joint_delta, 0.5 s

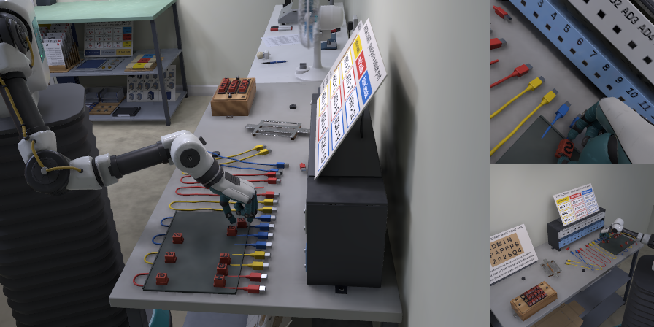R joints 9 37 90 29 -62 14, 491 -468 871, 0 1 -100, 98 -21 0, 14, tips 15 26 124, 15 67 125, 7 44 74, -10 41 66, -21 39 59. Torso joints 403. Base. Camera 289 -1453 1570, 19 86 -48, 96 -25 -7

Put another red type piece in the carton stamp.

R499498498498503500494t500504500i500495500m500500500l499500500 B500500500
